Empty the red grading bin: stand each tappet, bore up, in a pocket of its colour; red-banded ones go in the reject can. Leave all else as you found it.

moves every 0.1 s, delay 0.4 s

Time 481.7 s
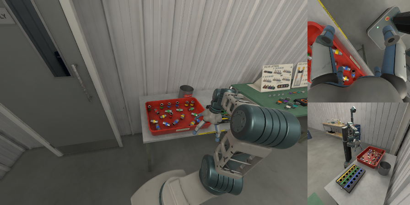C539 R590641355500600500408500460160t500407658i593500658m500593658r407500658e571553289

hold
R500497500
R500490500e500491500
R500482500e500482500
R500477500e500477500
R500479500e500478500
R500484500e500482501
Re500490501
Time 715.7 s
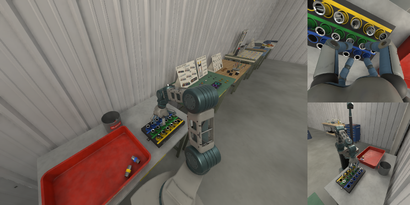C539 R513657381494600502406495465054t500464658i537500657m500536657r464500657e546558323

R462503457499501499500
R462504457499502498500
R462505457499502498500
R463506457499502499500
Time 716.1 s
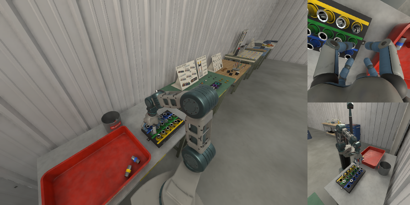C539 R497658363496600502405497469054t500464658i537500657m500536657r464500657e542555316

R464508459499502499500
R467511462
R473515469499501499500
R482519478e477508500
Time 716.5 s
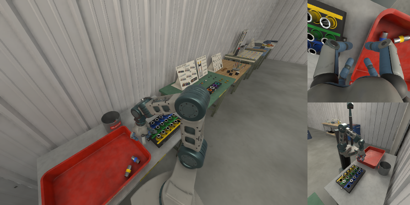C539 R482659345498600501404499471054t500464658i537500657m500536657r464500657e535554314

R490519488
R496515496499500501500
R499508500
R500504501
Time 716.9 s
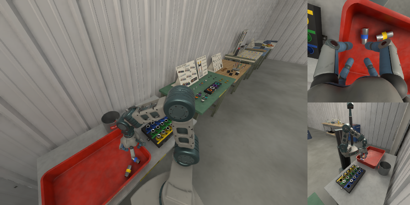C539 R468664329500600501404500474054t500464658i537500657m500536657r464500657e524555314

hold
hold
hold
R501504500
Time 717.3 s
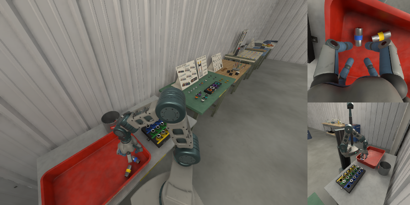C539 R466670326500600500403500474054t500464658i537500657m500536657r464500657e519558314

R501510500
R500519501500501500500
R500524501
R501524500
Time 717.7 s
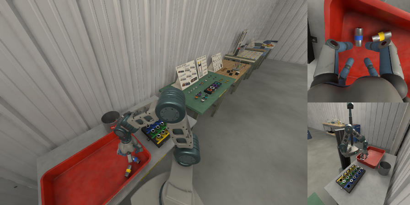C539 R466670326500600500403500474054t500464658i537500657m500536657r464500657e519558314

R501521500t500507500i495500500m500494500r505500500
R500515500t500513500i489500500m500488500r511500500
R499508500i489500500r511500500
R500503500t500500499i501500500m500495500r504500500
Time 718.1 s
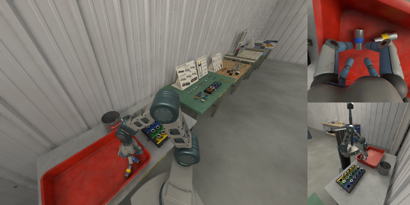C539 R466679326500600500403500475054t500464658i537500657m500536657r464500657e514560315

Rt500501499i497500499r501500500
Rt500507497i491500497m500496498r503500498
R500501500t500511497i486500495m500491496r508500496
R497500500t500512496i483500494m500489495r511500495
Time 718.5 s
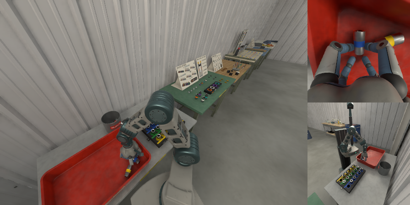C539 R466684326500600500403500475036t500471659i533500659m500526657r473500657e510562316

R493500500r508500497
R486500500
R482500500t500509497
R480500501
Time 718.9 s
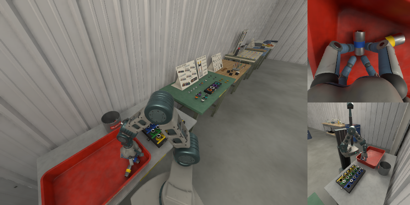C539 R466684326500600500403500475029t500472658i533500658m500520655r478500655e509562316

R479500500
R479500500
R479500500
R480500501
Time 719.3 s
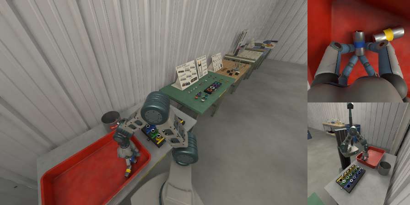C539 R460684326500600500403500475022t500473657i533500658m500515652r484500653e506563317

R481500501t500507498i487501496
R485500500t500502499i496500499
R490500500t500499500i501500500m500501500r499500500
Rt500497499i503500499m500503500r497500500
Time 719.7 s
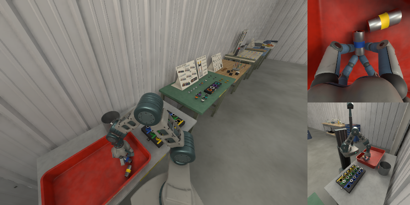C539 R451684326500600500403500475022t500473658i533500658m500515652r484500653e500565317

R498499500t500495500i504500500m500506501r494500501
R501495499502500502500t500489500i508500499m500516503r485500503
R503490498504500505500t500490500i506500499m500517504r484500504
R507482496506500510500t500495499i500500499m500515503r486500503
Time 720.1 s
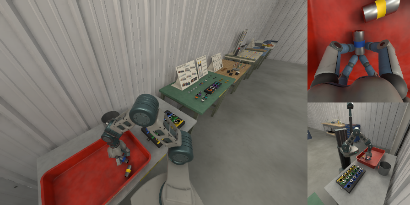C539 R446684326500600500403500475024t500472658i536500659m500515652r484500653e496567318

R510477495508500514500t500497500i499500500m500512502r488500502
R514479493509500516500i499500500m500508501
R515486491509500515500
R512495493506500510500m500503501
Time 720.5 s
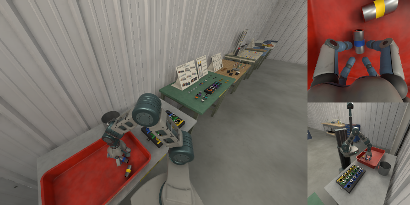C539 R446681326495600503403496475050t500461658i542500658m500530655r469500656e498565316

R508501496504500506500
R503503498
Rr499500500e503502497
hold
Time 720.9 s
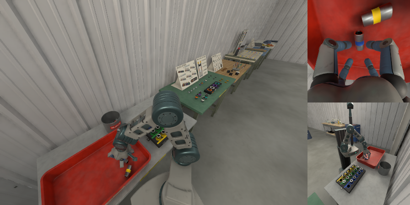C539 R451674323474595515406479473061t500459658i541500658m500539657r460500657e515558310

hold
hold
R500503500500499500500
R500506499500497500500
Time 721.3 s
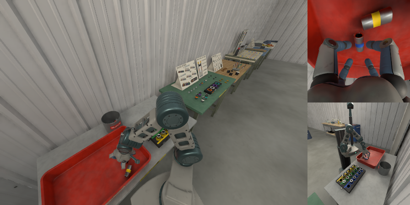C539 R452674322471594517407476473063t500459658i541500658m500541658r460500657e518558308

R500511499500496500500
R500514498500495500500
R500515498500496500500
R500513499500497500500t500506500i494500500m500494500r505500501
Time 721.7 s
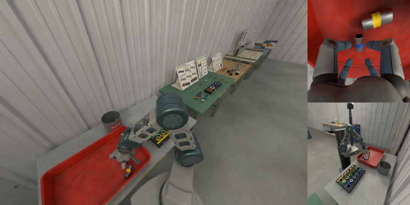C539 R452675322471594517407476472063t500459658i541500658m500541658r459500657e518558308

R500510500t500512500i488500500m500488500r511500501
R500506500t500513500i488500500m500488500r511500500
Rt500511500i488500500m500488500r513500500
R500501500t500501498i497500498m500498498r502500498
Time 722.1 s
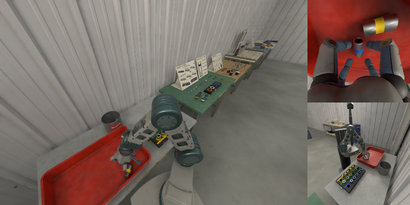C539 R452681321470594515409476466062t500459658i541500658m500541658r459500657e514560308

Rt500504497i493500496m500497497r504500497
Rr502500497
R500500500t500504498m500498499
R500499500m500499500r501500500
